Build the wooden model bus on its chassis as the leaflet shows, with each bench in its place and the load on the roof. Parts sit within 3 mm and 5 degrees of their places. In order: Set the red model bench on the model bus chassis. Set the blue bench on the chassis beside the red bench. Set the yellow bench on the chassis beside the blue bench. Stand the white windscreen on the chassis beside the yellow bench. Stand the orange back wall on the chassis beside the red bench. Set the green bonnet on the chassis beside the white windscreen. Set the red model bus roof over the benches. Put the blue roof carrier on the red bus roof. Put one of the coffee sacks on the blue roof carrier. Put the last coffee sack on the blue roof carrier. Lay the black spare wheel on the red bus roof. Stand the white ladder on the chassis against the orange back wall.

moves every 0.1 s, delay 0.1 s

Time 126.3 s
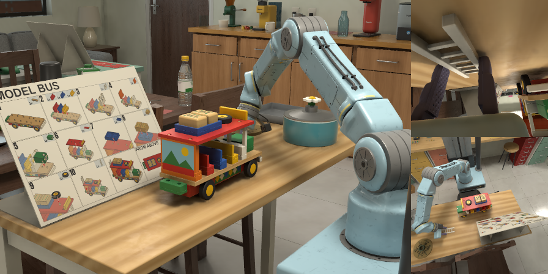C516 R524613629467587463574500433038e563527580

R490473491
R480468483
R474466475502499498500
R471466469505499496500
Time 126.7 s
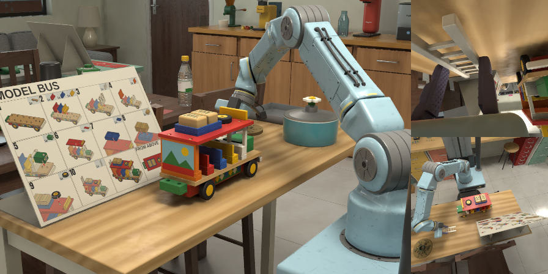C516 R518601624467587463574500433038e562520576

R470467466507500494500
R472469465508500493500
R473471463510499492500
R474472462511499491500
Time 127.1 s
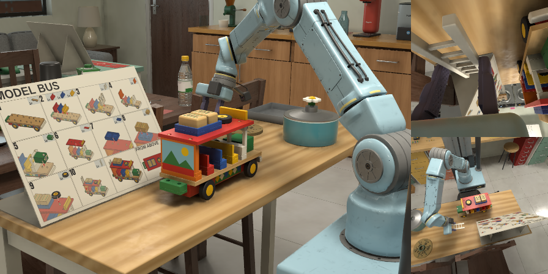C516 R506587608476593473575500434038e555506560

R476472461511499490500e484477453
R477473459511499489500
R478473457512499489500
R481475457512499489500
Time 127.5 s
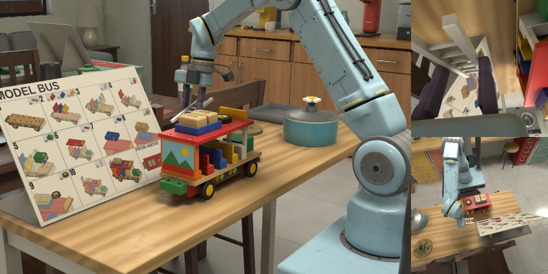C516 R494573588493599492576500435038e548494534

R483477456513499489500
R484477454514499489500
R486478452514499488500
R488480451514499487500
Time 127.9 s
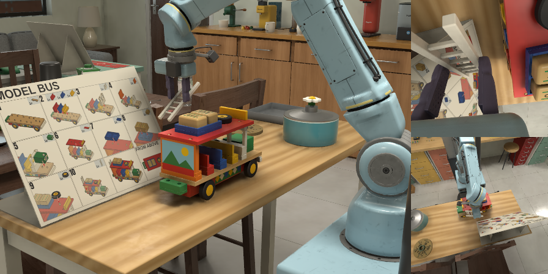C516 R489565571507599510577501436038e547489521

R490483450515498486500
R493485450516498487500
R496488447517499486500
R498493447518499485500
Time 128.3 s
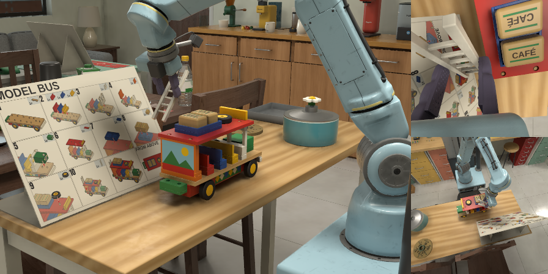C516 R485557549525591533578501438038e546487506

R501502449519499484500e484509462
R504510449520499483500
R507523460519499484500
R508536472517499485500
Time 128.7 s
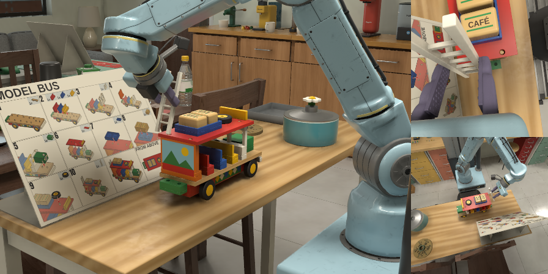C516 R487561526544567560580501440038e538492486

R506545487513499488500
R503546500510500492500
R502537506505500496500
R500526506
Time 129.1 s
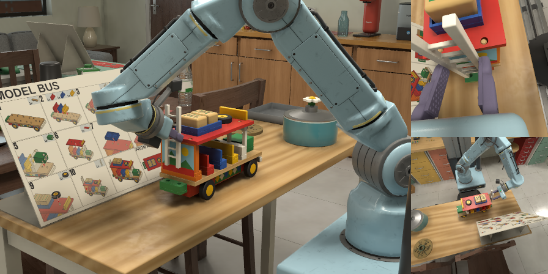C516 R489579524552550569580500440038e526502480

R500513504
R500504502500500500500
R500500500
hold
